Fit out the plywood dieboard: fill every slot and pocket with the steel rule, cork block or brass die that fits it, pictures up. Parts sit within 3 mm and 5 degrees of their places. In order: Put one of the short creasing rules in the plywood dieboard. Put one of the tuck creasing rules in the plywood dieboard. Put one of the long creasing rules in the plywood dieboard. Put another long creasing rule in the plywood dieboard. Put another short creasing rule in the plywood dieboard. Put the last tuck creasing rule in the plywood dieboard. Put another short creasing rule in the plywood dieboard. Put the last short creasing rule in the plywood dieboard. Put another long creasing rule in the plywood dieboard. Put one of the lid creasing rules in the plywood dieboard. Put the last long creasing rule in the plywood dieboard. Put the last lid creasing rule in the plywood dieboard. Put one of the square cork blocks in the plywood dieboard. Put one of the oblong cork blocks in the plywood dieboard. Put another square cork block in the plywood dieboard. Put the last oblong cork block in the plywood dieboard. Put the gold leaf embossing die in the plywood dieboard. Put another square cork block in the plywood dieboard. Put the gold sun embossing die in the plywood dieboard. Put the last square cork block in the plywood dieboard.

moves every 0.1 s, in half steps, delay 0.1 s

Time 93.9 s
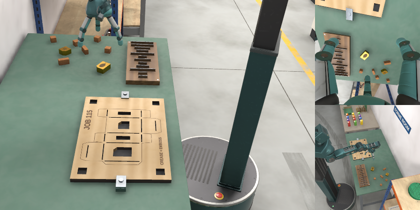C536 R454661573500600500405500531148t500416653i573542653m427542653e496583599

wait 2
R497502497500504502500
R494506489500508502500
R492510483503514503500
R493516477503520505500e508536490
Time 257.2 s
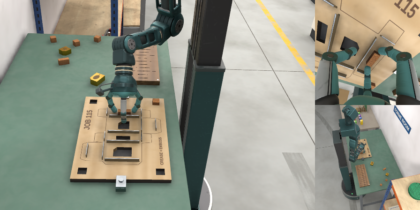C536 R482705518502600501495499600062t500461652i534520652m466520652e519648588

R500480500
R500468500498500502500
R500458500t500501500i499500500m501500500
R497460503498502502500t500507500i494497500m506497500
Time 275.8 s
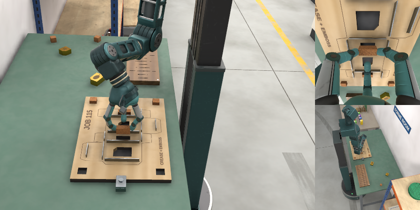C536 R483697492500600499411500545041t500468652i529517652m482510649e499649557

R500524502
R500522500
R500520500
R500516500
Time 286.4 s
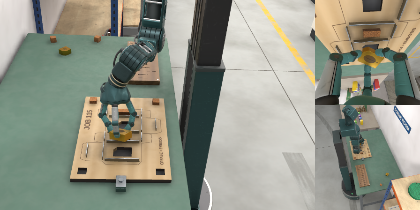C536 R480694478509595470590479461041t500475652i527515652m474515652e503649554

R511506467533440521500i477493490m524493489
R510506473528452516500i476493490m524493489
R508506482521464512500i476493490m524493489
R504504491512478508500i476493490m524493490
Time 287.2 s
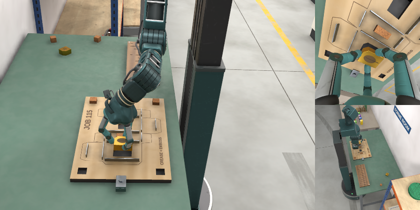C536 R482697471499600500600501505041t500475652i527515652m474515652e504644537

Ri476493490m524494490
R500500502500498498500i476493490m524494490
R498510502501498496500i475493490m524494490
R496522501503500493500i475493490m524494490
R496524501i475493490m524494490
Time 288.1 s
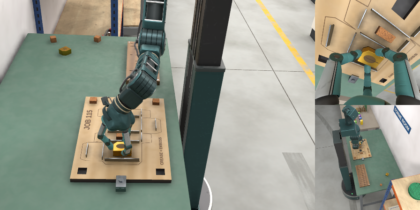C536 R482703471503600501600497505041t500475652i527515652m474515652e503644537

R500506500i475494490m524495490
Ri475494490m524495490
Ri475494490m525495490
Ri475494490m525495490
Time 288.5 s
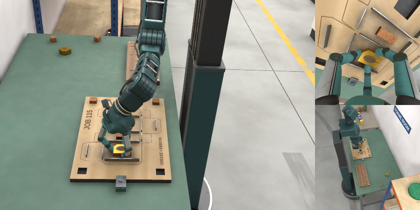C536 R482706471503600501600497505041t500475652i527515652m474515652e503644537

Ri475494490m525495490
Ri475494490m524495490
Ri475494490m524495490
R500500500t500504499i487496496m512497496
Rt500499500i499500500m501500500
R500496500i501500500m499500500
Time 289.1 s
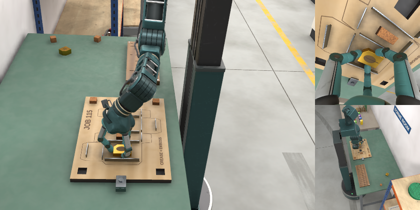C536 R482706471503600501600497505042t500474652i527516652m473516652e503644537

Rt500498500i501501500m499501500
Rt500498500i501501500m499501500
Rt500497500i501501500m498501500
Rt500493500i504502500m496502500
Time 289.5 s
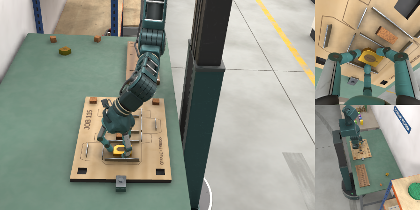C536 R482705471503600501600497505047t500472652i530517653m471517652e503644537

Rm497502500
Rt500495500i502501500m499501500
Ri499500500
Ri498499500
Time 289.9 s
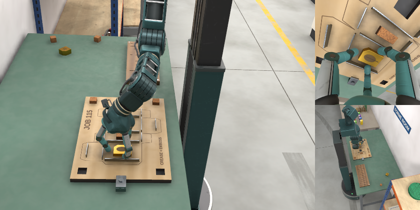C536 R482705471503600501600497505055t500465652i532519653m469518652e503644537

hold
R500494502
R500484502
R500470500500500502500
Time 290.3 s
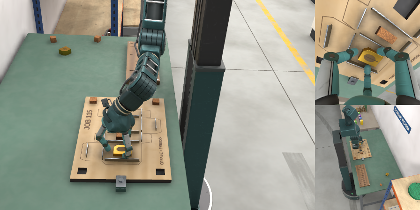C536 R482704471503600501600497505054t500465652i531518652m469518652e503644537

R500458500499500504500
R498458502499500504500t500504500i496497500m504498500
R494468510
R481476527500504502500t500504500i496497500m504498500
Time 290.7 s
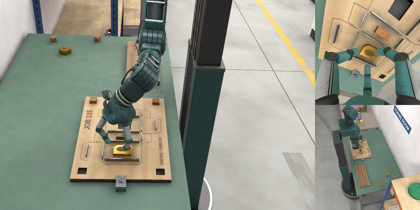C536 R481696471500600500600500505050t500467652i529517653m471517652e504644538

R464482549500508502500t500500501i499499500m501500500
R443486574500512500500t500504499i494496498m506497498
R427488596500516500500t500502500i499499500m502499500
R420490610500522500500t500504499i495497499m505497499
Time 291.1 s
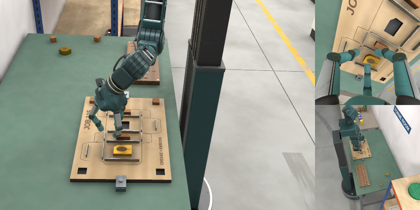C536 R472693483500600500600500498041t500470652i524514652m475515652e502647545

R419492614500526500500t500509497i489494496m511494496
R421492616502530500500t500500501i501501501m499500501
R421492616502532502500
R423492615502534502500t500495502
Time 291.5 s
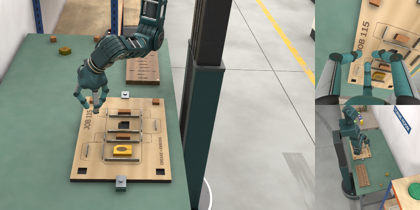C536 R455691507501600500598499479031t500475651i520511651m480512651e501650559

R423492617500536502500
R426492619500538502500
R426492619502538502500
R428494618502536502500
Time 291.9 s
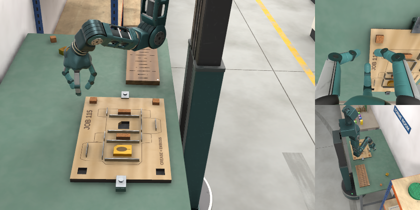C536 R437689535501600499587499451040t500471653i525514653m475514653e501651566

R428492620502536502500
R431492622502534502500
R431492624502534502500
R433494625502530502500
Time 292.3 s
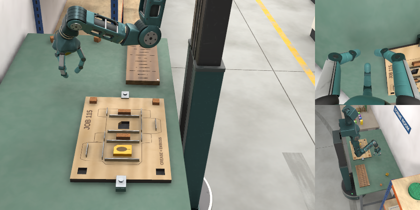C536 R423687561500600499572499430040t500471653i525514653m475514653e495650567

R436492627502528502500
R438492626502526500500
R438492628502522500500
R440492630502520502500
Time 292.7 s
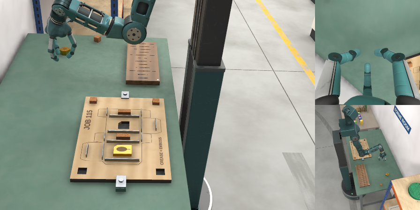C536 R410686588501600500558499418040t500471653i525514653m475514653e482647571

R443490631502518502500
R445490631502514502500
R447490632502512502500
R451492632500512502500
